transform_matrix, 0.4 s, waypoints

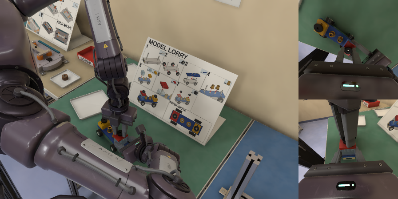R 350 -45 51, -22 87 -45, 97 24 0, 39. L 347 -35 95, 0 0 -100, 69 -73 0, 23. Base. Camera 125 -615 807, 37 65 -67, 88 -47 4
right matrix: -0.108 0.971 -0.215 0.350 0.435 0.241 0.867 -0.045 0.894 0.000 -0.449 0.051; gripper: 0.039
left matrix: 0.728 0.686 -0.002 0.347 0.686 -0.728 -0.005 -0.035 -0.005 0.002 -1.000 0.095; gripper: 0.023
base: 0.000 0.000 0.000

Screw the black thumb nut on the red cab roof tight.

right matrix: -0.109 0.970 -0.217 0.350 0.436 0.243 0.866 -0.046 0.893 -0.001 -0.450 0.051; gripper: 0.030
left matrix: 0.996 -0.084 0.003 0.348 -0.084 -0.996 -0.002 -0.034 0.003 0.002 -1.000 0.095; gripper: 0.033
